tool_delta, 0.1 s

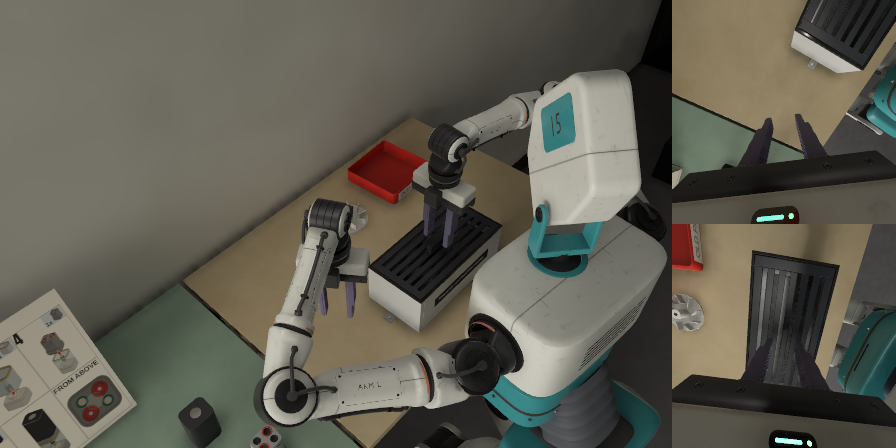R 174 999 921, -1 100 0, 72 0 -70, 42. L -50 989 722, 0 100 0, 99 0 -16, 42. Base. Camera 1147, -4 72 69, 100 5 0

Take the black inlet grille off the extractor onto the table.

R500500515500500500500 L500500500 B500500500
